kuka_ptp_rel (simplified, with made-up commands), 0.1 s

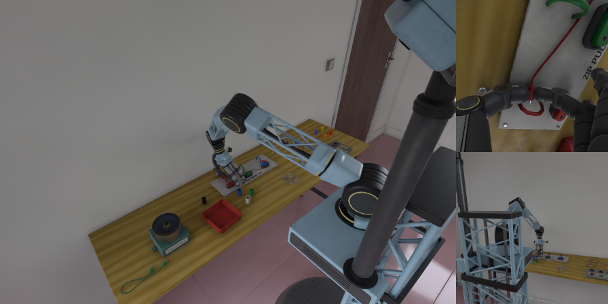R joints -22 67 -30 78 32 56 149, 788 38 19, -21 -6 -98, -94 -26 21, 4, tips 0 -16 157, 30 100 174, 0 12 160, -30 100 174. Torso joints 586. Base. Camera -171 717 1051, 65 -48 -59, -62 -79 -5

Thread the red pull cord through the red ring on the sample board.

GRIP(0.0)
